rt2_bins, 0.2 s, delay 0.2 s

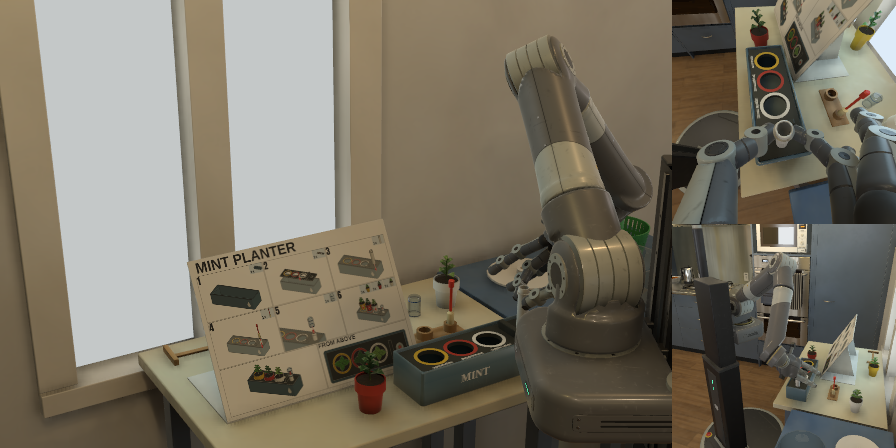R 89 -440 142, 68 20 -71, 30 -95 1, 14, tips 0 -21 175, 30 95 176, 0 17 177, -30 95 176. Base. Camera 407 1479 1060, 3 -93 -37, -100 -2 -1

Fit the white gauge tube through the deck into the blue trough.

0 128 129 115 128 128 128 255 128 128 128 128 128 128 128 128 128 128 128 128 128 128 128
